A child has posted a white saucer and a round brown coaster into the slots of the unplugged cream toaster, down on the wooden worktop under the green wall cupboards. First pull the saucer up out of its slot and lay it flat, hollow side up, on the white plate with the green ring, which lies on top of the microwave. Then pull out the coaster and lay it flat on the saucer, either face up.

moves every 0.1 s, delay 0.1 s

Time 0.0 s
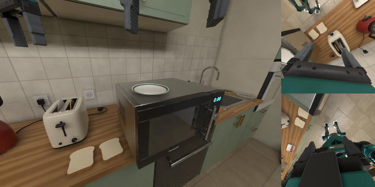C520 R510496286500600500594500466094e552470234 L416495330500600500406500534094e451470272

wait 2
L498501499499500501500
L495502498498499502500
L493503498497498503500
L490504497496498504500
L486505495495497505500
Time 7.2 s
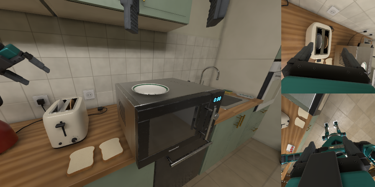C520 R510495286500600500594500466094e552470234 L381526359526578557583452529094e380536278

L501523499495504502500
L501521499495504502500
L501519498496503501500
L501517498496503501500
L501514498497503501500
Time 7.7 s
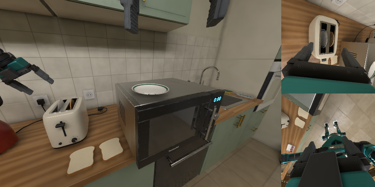C520 R510495286500600500594500466094e552470234 L382538358527584548586457527094e379539276

L501511499498502500500
L501509499498501500500
L501506499498501500500
L501503500
hold
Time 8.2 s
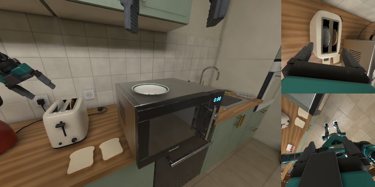C520 R510495286500600500594500466094e552470234 L382543358528586543587459526094e378540275

hold
L501503502500500500460
L502507503500500500460
L504512506500500500460
L507515508500501500460
L508517510500501500460
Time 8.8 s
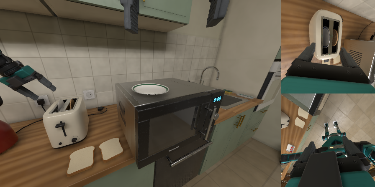C520 R510495286500600500594500466094e552470234 L383547359528586543588459526077e378540275

L507519510500500500461
L506519509
L505518508
L503516507
L502514506
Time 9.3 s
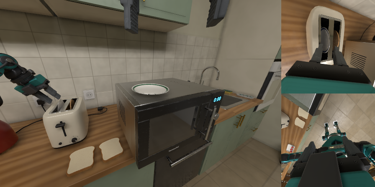C520 R510495286500600500594500466094e552470234 L387557364528586543588459525032e378541275

L501510504
L500506503
L500503501
L500501500
hold
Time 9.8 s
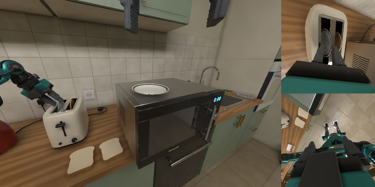C520 R510495286500600500594500466094e552470234 L388562367528586543588459525029e378542275

L500500500500500500471
hold
hold
hold
hold
hold
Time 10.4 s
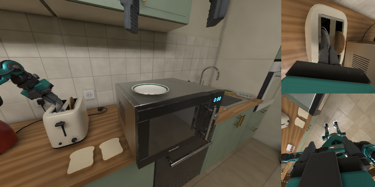C520 R510495286500600500594500466094e552470234 L388562366528586543588459525004e378542275

L500501500
L500496500501500500500
L500489500502500501500
L500476500503500501500
L501464499504500502500
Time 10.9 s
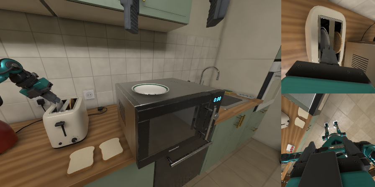C520 R510495286500600500594500466094e552470234 L388559366527585544588459524002e378541274

L501460498504500502500
L502462499504500502500
L501472499503500501500
L500482499502500501500
L500491500
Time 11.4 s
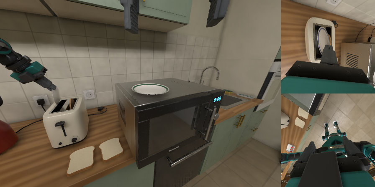C520 R510495286500600500594500466094e552470234 L388540366525583550589461522002e380538279

hold
hold
hold
L500494500
L501486500501501500500
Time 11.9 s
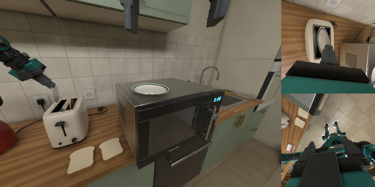C520 R510495286500600500594500466094e552470234 L388538366524583551589461522002e380537279

L505475499501503501500
L511466498502507503500
L520462496504513505500
L530462494506519507500e509480510
L535464493507523509500e510480510
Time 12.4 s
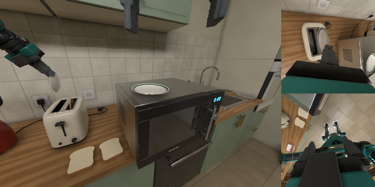C520 R510495286500600500594500466094e552470234 L395522364527582550594465505002e384531286

L536468492507525509500e511483510
L537479493508525508500
L536490494509525508500
L536498494509525508500
L536502494510524508500
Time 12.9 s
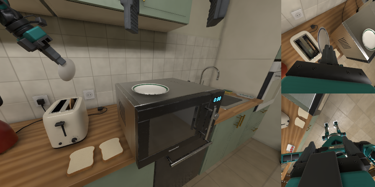C520 R510495286500600500594500466094e552470234 L415510360537580548589485457002e388524290

L535505494511524508500
L534505494511524508500
L534504495511524507500
L534504496511524507500
L534505496512524507500
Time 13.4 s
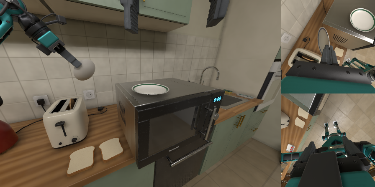C520 R510495286500600500594500466094e552470234 L435512357546576545560510421002e388527290

L534505496513523507500
L534504497514523507500
L535504497514523507500
L535505498514523507500e504497504
L534505499514523506500
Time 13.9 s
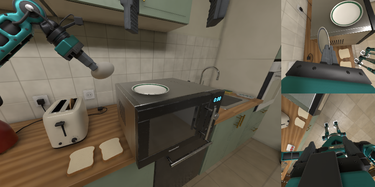C520 R510495286500600500594500466094e552470234 L454515356555573541518538409002e390528293

L534503499515522506500
L535504499516522506500
L534504500516522505500
L535504500517521505500
L535504501517521505500
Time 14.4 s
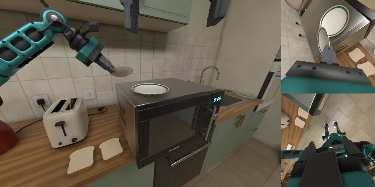C520 R510495286500600500594500466094e552470234 L473517355564568537475563426002e394526298

L536504501517521505500
L536505501518520504500
L536508501518520504500
L534514501517519504500
L529518502515516503500
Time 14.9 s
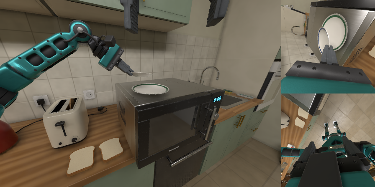C520 R510495286500600500594500466094e552470234 L493521356571563532447578466002e401527305

L520516501511510502500
L510511500506505501500
L503505499
hold
hold
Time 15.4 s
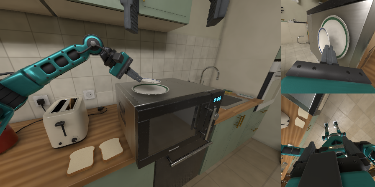C520 R510495286500600500594500466094e552470234 L501527356574560531441579485002e404530308

L501502500
L502504500e499498499
L503509500
L503512500
L504515501
L504514501
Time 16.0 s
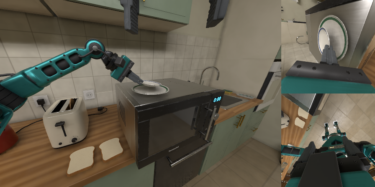C520 R510496286500600500594500466094e552470234 L502531356574560531441579484002e404531308

L504511500
L502506500500500501512
L501502500
hold
hold
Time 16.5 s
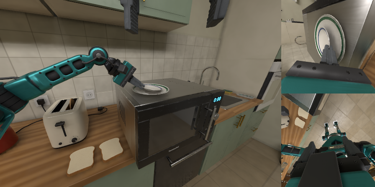C520 R510496286500600500594500466094e552470234 L504536357573561531441579485002e404532308

hold
hold
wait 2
L497499499
L494498497
L491496496
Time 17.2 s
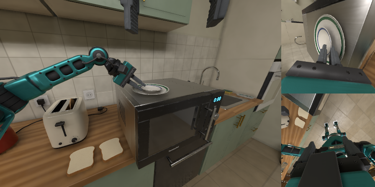C520 R510496286500600500594500466094e552470234 L503536356573561531441579484014e403532308

L489493496
L486486494
L482480493499500500500
L479478493498498500500
L477479495495496500500
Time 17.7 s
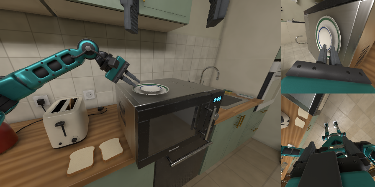C520 R510496286500600500594500466094e552470234 L496530353573561530441579484014e400531304

L476487499490491500500
L476494502485486500500
L475499504482482500500
L474500505482480499500
L474500506482479499500
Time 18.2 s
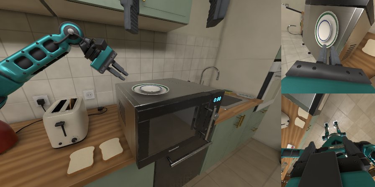C520 R510496286500600500594500466094e552470234 L483524353567568531447572456014e397529301

L474500506482478500504e497493495
L474500505483478500500
L474500505484478499507
L473500506485477499500
L473500506485476500504
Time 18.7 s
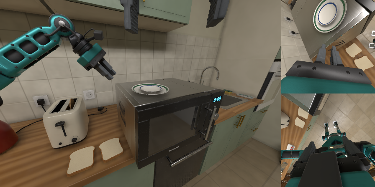C520 R510496286500600500594500466094e552470234 L468524356555577532476552418021e395526299

L474500505486476499500
L474500505487476499500
L473500505488475499500
L474499505488475499504
L474500506489475499500
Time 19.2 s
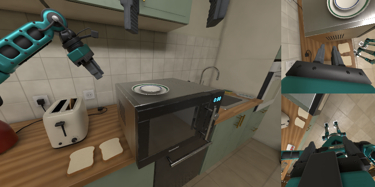C520 R510496286500600500594500466094e552470234 L453524359541585533519528406025e395525298

L474500506490475500500
L473500505491474500500
L474500505491474499500
L474500506492473499500e500493497
L474500506493473500500
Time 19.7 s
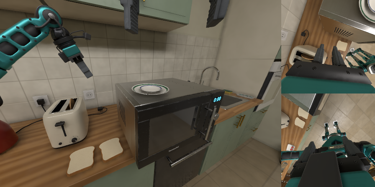C520 R510496286500600500594500466094e552470234 L438523362526591532563509423029e395523298

L474499505494473500500
L474499505495473499500
L473500505495473499500
L473501505496473500500
L474503506497473500500
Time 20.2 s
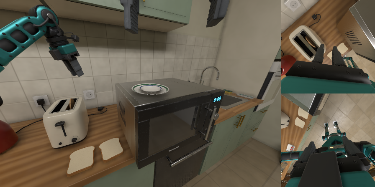C520 R510495286500600500594500466094e552470234 L424523365511594531593501464029e395520297

L474507505498472500500
L473517505499472500500
L473527505500473500500
L475535505500475501500
L478538505501477501500
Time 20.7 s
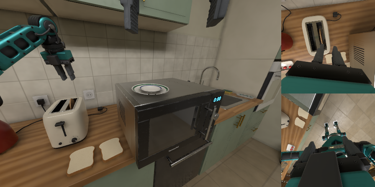C520 R510495286500600500594500466094e552470234 L409531368495595530599500517029e393523296

L485538503501484500500
L492535501500491500500
L497526500500496500500
L499516500
L500508500
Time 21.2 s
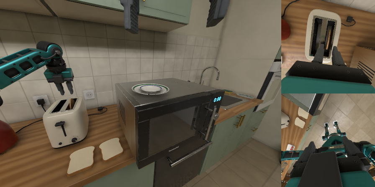C520 R510495286500600500594500466094e552470234 L402550369487595528591500542029e388531292

hold
hold
hold
L500502501
L500506502
L499513504
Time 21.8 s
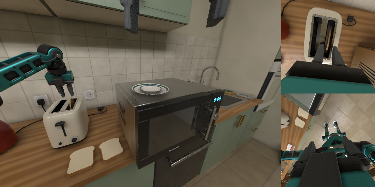C520 R510495286500600500594500466094e552470234 L402552369487595528591500542029e387532291

L498518506
L497520506
L497519506
L498513505
L499508503
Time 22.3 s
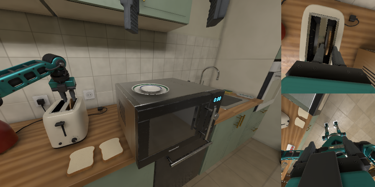C520 R510495286500600500594500466094e552470234 L400561372487595528591500542029e387534291

L500504501
hold
hold
L500500500500500500471
hold
hold
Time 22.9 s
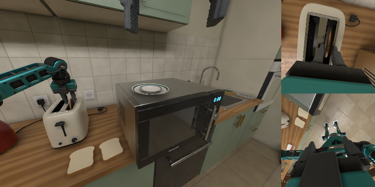C520 R510495286500600500594500466094e552470234 L400563373487595528591500542029e387535291

hold
hold
hold
hold
hold
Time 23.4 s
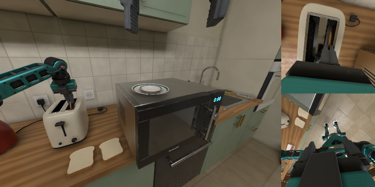C520 R510495286500600500594500466094e552470234 L400563373487595528591500542005e387535291

L500499500
L500494500501500500500
L500487499502500501500
L501476499503500501500
L501466499504500502500e502489500
L501462499504500502500
